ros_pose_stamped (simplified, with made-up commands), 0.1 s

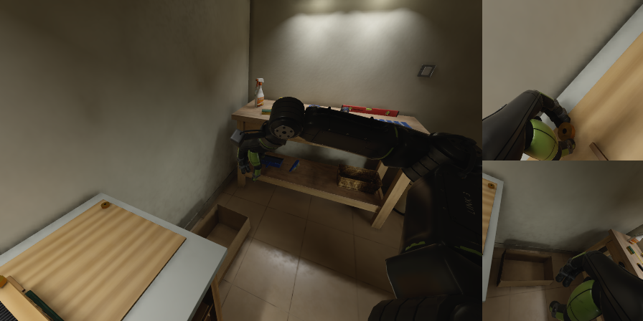R 467 -284 262, -1 0 -100, 100 0 -1, 30, tips 15 24 124, 24 69 125, 6 69 125, -10 40 66, -21 39 59. L 594 574 26, -1 0 -100, -93 -36 1, 23, tips 15 -27 125, 24 -66 126, 6 -66 126, -10 -41 66, -21 -39 59. Base. Camera 101 -44 586, 73 -42 -54, -50 -87 0
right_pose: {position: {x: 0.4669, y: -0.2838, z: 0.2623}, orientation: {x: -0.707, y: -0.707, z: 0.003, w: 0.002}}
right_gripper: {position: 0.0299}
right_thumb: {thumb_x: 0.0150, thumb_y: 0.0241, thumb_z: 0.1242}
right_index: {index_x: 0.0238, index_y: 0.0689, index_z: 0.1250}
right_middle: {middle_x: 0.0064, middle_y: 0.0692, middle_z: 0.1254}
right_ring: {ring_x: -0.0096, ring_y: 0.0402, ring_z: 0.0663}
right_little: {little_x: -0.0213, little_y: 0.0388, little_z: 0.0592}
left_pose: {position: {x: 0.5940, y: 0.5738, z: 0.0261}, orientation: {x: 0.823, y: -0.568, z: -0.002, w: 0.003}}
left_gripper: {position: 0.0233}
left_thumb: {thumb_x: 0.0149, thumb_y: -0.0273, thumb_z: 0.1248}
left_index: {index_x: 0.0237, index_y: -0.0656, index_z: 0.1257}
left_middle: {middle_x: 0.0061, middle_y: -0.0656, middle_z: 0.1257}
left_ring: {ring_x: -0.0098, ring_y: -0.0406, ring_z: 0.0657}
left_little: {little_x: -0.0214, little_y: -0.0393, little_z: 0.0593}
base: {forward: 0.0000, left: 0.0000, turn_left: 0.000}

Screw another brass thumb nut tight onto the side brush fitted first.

right_pose: {position: {x: 0.4670, y: -0.2837, z: 0.2623}, orientation: {x: -0.707, y: -0.707, z: 0.002, w: 0.002}}
right_gripper: {position: 0.0301}
right_thumb: {thumb_x: 0.0155, thumb_y: 0.0246, thumb_z: 0.1241}
right_index: {index_x: 0.0237, index_y: 0.0690, index_z: 0.1250}
right_middle: {middle_x: 0.0064, middle_y: 0.0693, middle_z: 0.1253}
right_ring: {ring_x: -0.0097, ring_y: 0.0402, ring_z: 0.0665}
right_little: {little_x: -0.0211, little_y: 0.0387, little_z: 0.0592}
left_pose: {position: {x: 0.5941, y: 0.5735, z: 0.0271}, orientation: {x: 0.823, y: -0.568, z: -0.002, w: 0.003}}
left_gripper: {position: 0.0073}
left_thumb: {thumb_x: 0.0164, thumb_y: -0.0433, thumb_z: 0.1203}
left_index: {index_x: 0.0227, index_y: -0.0591, index_z: 0.1237}
left_middle: {middle_x: 0.0061, middle_y: -0.0587, middle_z: 0.1228}
left_ring: {ring_x: -0.0099, ring_y: -0.0406, ring_z: 0.0628}
left_little: {little_x: -0.0209, little_y: -0.0393, little_z: 0.0568}
